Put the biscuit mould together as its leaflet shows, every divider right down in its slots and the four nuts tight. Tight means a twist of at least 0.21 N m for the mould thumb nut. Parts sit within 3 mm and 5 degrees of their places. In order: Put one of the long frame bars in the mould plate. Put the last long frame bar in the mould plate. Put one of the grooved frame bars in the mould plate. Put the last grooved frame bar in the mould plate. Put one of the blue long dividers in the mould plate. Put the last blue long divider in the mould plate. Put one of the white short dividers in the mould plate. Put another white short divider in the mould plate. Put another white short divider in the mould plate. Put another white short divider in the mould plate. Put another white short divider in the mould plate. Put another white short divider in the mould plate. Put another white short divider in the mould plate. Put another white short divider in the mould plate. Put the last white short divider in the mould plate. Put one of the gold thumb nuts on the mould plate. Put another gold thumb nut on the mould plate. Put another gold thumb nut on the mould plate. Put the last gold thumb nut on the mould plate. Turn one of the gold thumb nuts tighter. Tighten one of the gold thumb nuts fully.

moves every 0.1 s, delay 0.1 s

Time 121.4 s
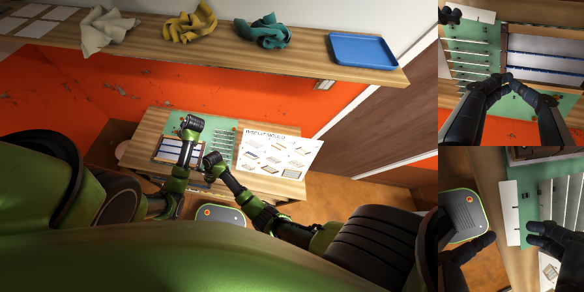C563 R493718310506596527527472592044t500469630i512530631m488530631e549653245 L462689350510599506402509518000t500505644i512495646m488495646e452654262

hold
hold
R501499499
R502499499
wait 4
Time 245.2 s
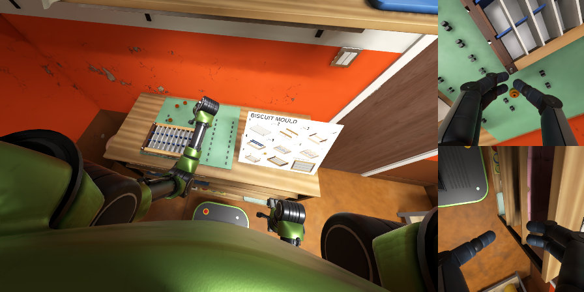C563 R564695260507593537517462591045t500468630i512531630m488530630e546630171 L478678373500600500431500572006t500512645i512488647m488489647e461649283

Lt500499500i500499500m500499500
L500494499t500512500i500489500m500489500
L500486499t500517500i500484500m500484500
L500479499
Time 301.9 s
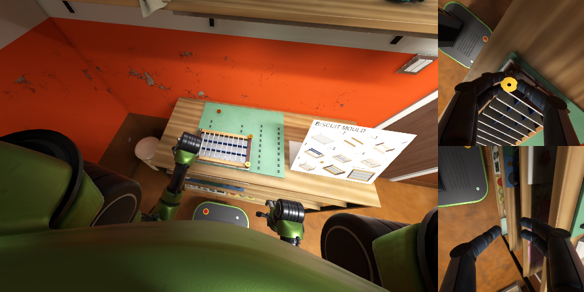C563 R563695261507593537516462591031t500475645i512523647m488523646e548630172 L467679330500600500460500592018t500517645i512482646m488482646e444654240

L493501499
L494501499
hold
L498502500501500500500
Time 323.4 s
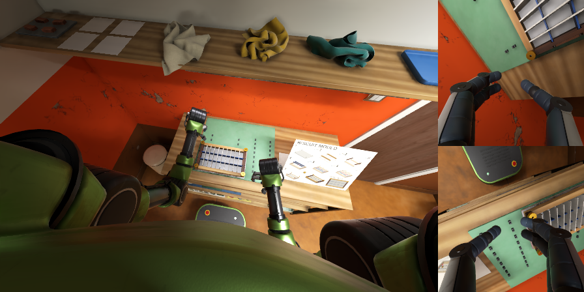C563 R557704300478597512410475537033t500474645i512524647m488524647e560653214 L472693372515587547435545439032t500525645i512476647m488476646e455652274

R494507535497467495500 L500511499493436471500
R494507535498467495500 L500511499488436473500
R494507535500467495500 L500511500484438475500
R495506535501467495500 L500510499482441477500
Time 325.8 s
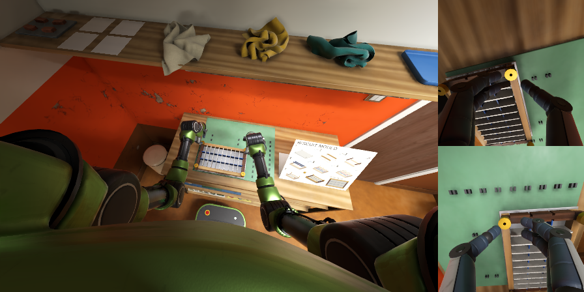C563 R548716355500600498488498401033t500474645i512524647m488524647e556653253 L472716372500600499545501589032t500525645i512476647m488476646e452653272

hold
hold
L500500498
hold
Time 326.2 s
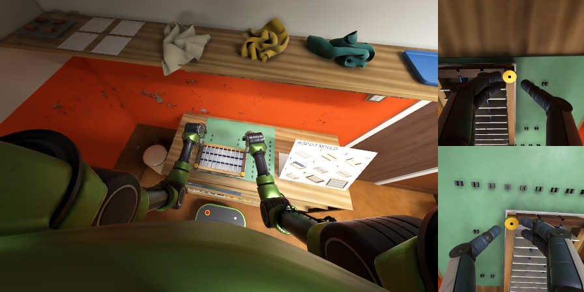C563 R548718358500600500497500400033t500474645i512524647m488524647e556652255 L473718372500600500529500596032t500525645i512476647m488476646e453653271

hold
hold
hold
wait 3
R500506498 L499506499
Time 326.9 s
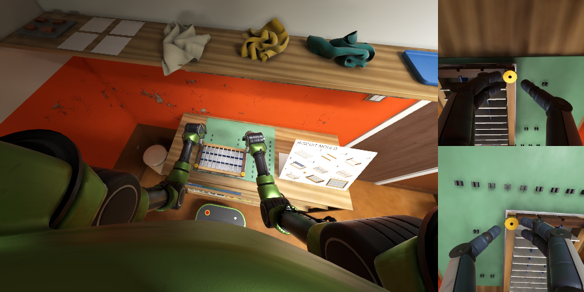C563 R548718358500600500498500400033t500474645i512524647m488524647e556652255 L473719372500600500529500596032t500525645i512476647m488476646e453653271

R500513498 L499513498
R499518498 L499518498
R499518499 L500518498
R500513499 L500513499
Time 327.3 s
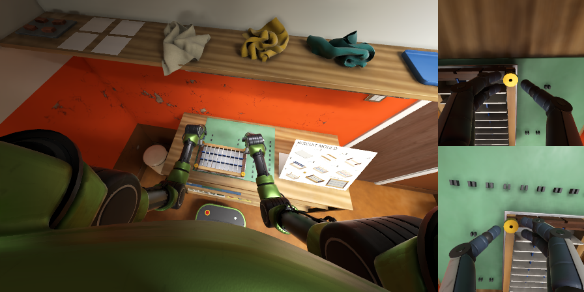C563 R548722358500600500498500400033t500474645i512524647m488524647e556652255 L473722372500600500529500596032t500525645i512476647m488476646e453653271

hold
hold
R500500499
hold
hold
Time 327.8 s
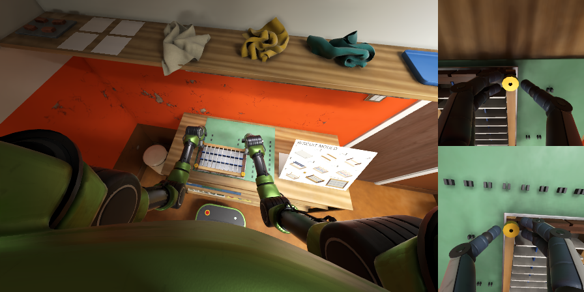C563 R548725358500600500497500400033t500474645i512524647m488524647e556652256 L473725372500600500529500596032t500525645i512476647m488476646e453653271

L500499499500503500500t500495500i500505500m500504500
L500498499500508500500
L500498499500524500500i500505500
L500499499500540500500i500505500m500504500
L500499499500555500500t500501500i500505500m500504501
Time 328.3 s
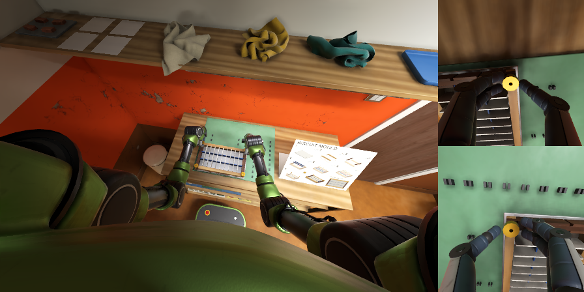C563 R548725358500600500498500400033t500474645i512524647m488524647e556652256 L472725372500600499541501591024t500522646i512481647m488480646e453653272

L501499499501567499500i500505500
L501499499501575499500i500505500m500504500
L501499500501579498500t500499500i500505500m500506500
L501498500501581498500t500499500i500501500m500506500
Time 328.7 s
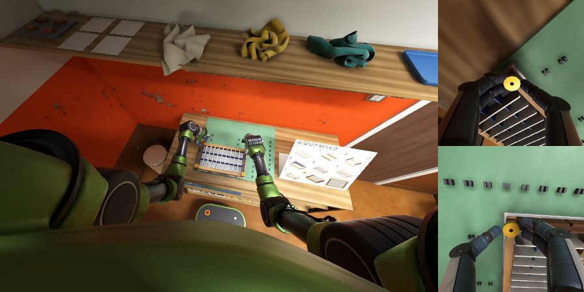C563 R548725358500600500498500400033t500474645i512524647m488524647e556652256 L472725371499600499589502545022t500524646i512485647m488484647e452651278

L501498500500582498500m500505500
L502498500500582499500t500497499i500505498m500502499
L502498499500582499500t500491497i500510496m500505497
L501498499499582499500t500486495i500514495m500509496
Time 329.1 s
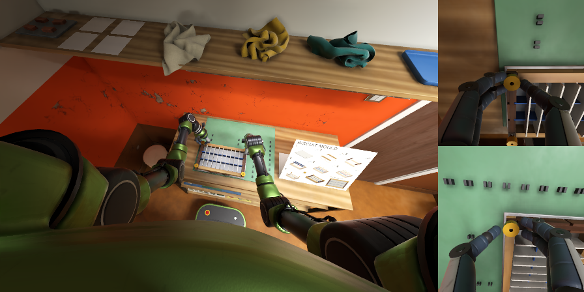C563 R548725358500600500497500400033t500474645i512524647m488524647e556652256 L472725372499600501592501462019t500522645i512484647m488487647e452646293

L501497498499582500500t500485494i500515494m500511495
L501497498499582501500t500486495
L501497498499581501500
L500497497499582501500
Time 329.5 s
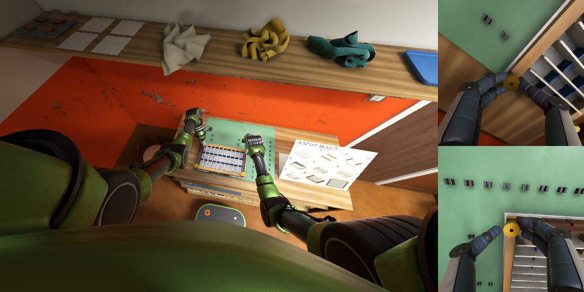C563 R548725358500600500497500400033t500474645i512524647m488524647e556652255 L472725371501600501541501409017t500520645i512485647m488488646e456637306

L500497497499582501500
L500497497500582502500
L500497497500582502500
L499497497500582502500
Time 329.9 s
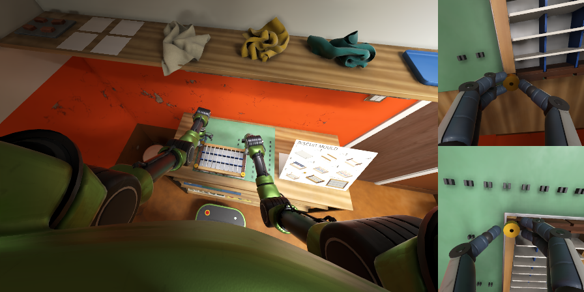C563 R548725357500600500497500400033t500474645i512524647m488524647e556652255 L472725371502600501449502414017t500520645i512485647m488488646e462635308

L499497498501583502500
L499497498501583502500
L498497498502583502500
L498497498502583503500
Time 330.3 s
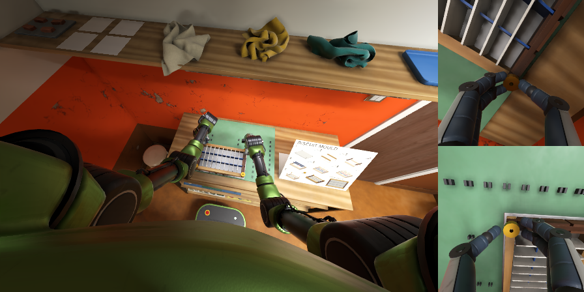C563 R548725357500600500498500400033t500474645i512524647m488524647e556652255 L472725371503600500404503472017t500520645i512485647m488487646e464642297

L498497498502583502500
L498497498503582502500
L498497499503582501500
L498497499503580501500
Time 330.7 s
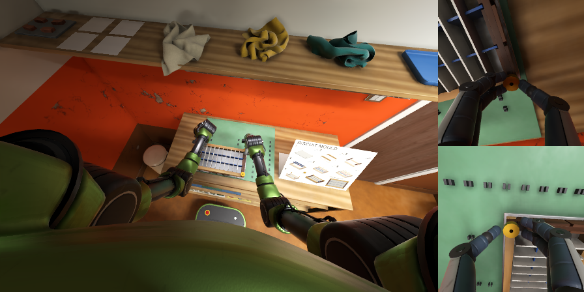C563 R548725357500600500498500400033t500474645i512524647m488524647e556652255 L472726371502600498423503563017t500520645i512485647m488488646e460649283

L498497500503575501500
L498497500504568500500
L498496501504550500500
L498496502504531500500
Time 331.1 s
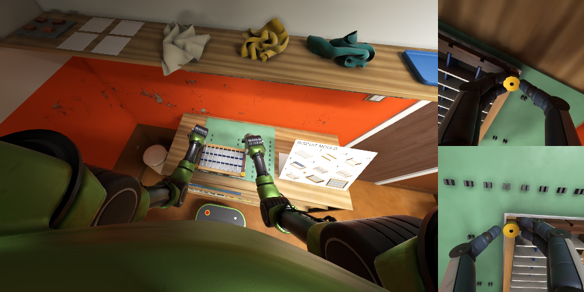C563 R548725358500600500497500400033t500474645i512524647m488524647e556652255 L473726371500600497482503598017t500521645i512486647m488488646e455652273

hold
hold
hold
hold
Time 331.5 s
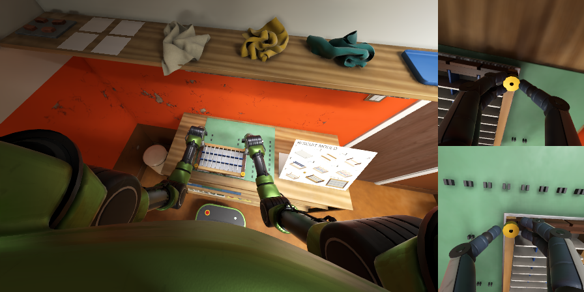C563 R548725358500600500498500400033t500474645i512524647m488524647e556652256 L472726372500600499508501600017t500520645i512486647m488488646e453653271

hold
L500499499500500500500
hold
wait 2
L500499499500500500500
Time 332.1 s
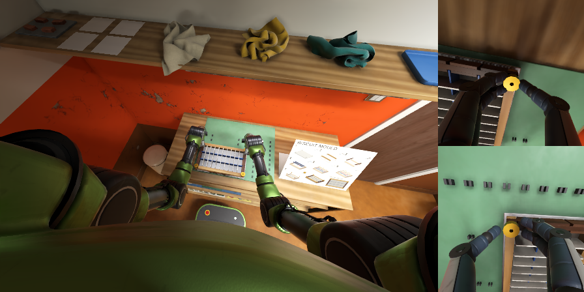C563 R548725358500600500497500400033t500474645i512524647m488524647e556652256 L473726371500600498509502600017t500520645i512486647m488488646e454653271

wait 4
R500499499500502500500t500505500i500494500m500495500 L499497500501497500500t500493498i500508497m500506498
R500499499500508500500 L498496501502492500500t500499500i500501500m500501500
R500499499500523500500t500505500m500495500 L498494501502478500500t500501500i500499500m500499500
R500500499500540500500t500505500i500494500m500495500 L498493501501464500500t500502500i500498500m500498500
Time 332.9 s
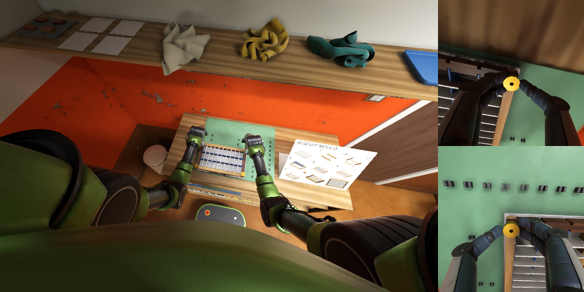C563 R548725358500600500494500400025t500478645i512520647m488520647e556652256 L473725371500600499505501600019t500521645i512484647m488487647e454653271

R500500499500555500500t500499500i500494500m500495500 L498493500501450500500t500504499i500497499m500497499
R501500499500567499500t500499500i500494500m500495500 L499494500500439500500t500505500i500492499m500493499
R501499499501575499500i500494500m500500499 L499495500501431501500t500505500m500492499
R501498501501580499500i500494500m500501500 L500497500500426501500t500501501i500495500m500493500
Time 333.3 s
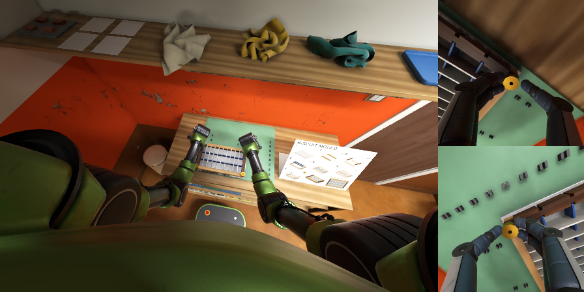C563 R548725357499600498442498419021t500477646i512513647m488517647e554651259 L472724371501600499455502589029t500526645i512479647m488481646e456652274

R502498501501581498500t500504499i500498499m500497499 L500497501501424502500t500498500m500497500
R501497501501582498500t500509497i500495497m500492498 L500498500500423501500t500497500
R501497501500582498500t500514495i500491495m500487496 L499498499500423501500t500498500
R501497501500582499500t500514495i500488495m500485495 L499499499499423501500
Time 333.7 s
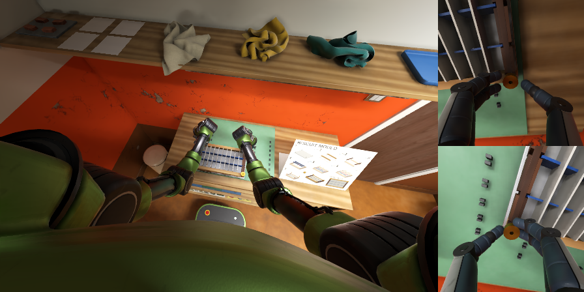C563 R548726357499600500400499490017t500481645i512512647m488518647e550646272 L472723372502600501405501531032t500525645i512476647m488476646e461648285

R501497501499582499500t500512495 L500499498499423500500
R502497501499582500500 L500499497499424499500
R502497500499582500500m500485495 L501498496501424497500
R503497500499582500500i500490496 L501498496504424495500
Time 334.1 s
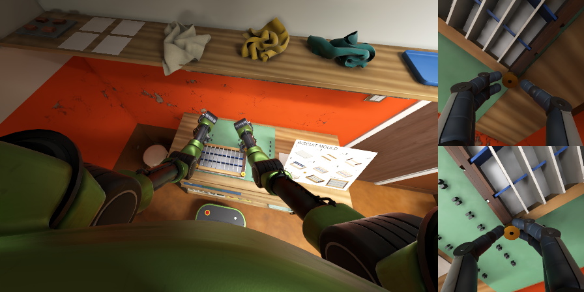C563 R548726357499600501427499569016t500481644i512511646m488517647e549636288 L472724372501600503412503452031t500524645i512476647m488476646e464642298

R503497499499582500500 L501498496505424494500
R504497499499583501500 L501498496504424495500
R504497498499583501500 L502499497500423496500
R504497497499583502500 L502498498495423497500
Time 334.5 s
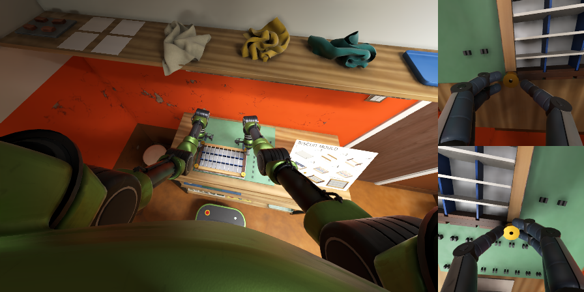C563 R548726357501600502504498600016t500481644i512510646m488517647e553629297 L473724371502600510473510404031t500524645i512476647m488476646e461640301

R503497497499582502500 L503498499492424497500
R503497497500582502500 L502498499491424496500
R502497497500582502500 L501498498493424496500
R501497497500583502500 L501498497496424497500
